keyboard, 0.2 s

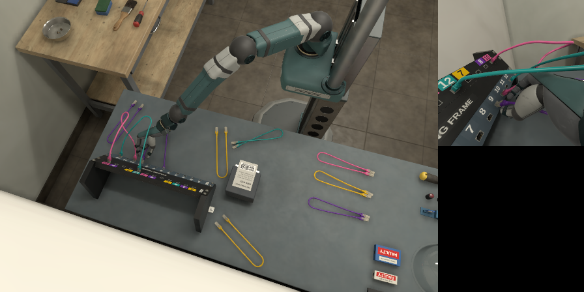R -381 1180 448, -25 61 -75, -95 0 31, 11, tips 15 29 125, 15 66 126, 6 44 78. Base. Camera 2090, -5 93 38, 100 5 0

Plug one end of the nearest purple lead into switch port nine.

> w1 k1 j1
